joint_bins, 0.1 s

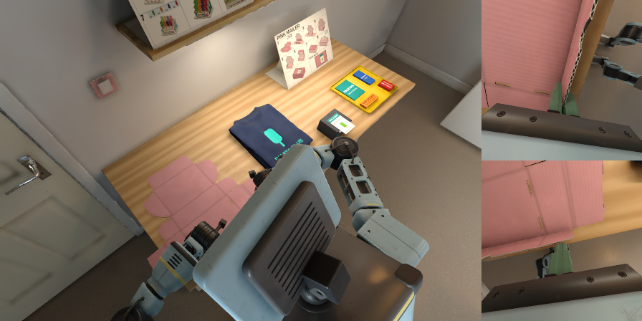R joints 109 42 -83 122 83 -94 79, 424 -158 101, 4 0 -100, 0 -100 0, 0. L joints 102 30 -87 112 75 -91 -8, 432 92 33, 1 1 -100, -100 0 -1, 3. Torso joints 393. Base. Camera 162 177 1090, 41 -36 -84, -66 -75 0

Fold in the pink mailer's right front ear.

125 129 125 127 124 132 126 0 128 128 128 128 128 128 128 0 127 128 128 128
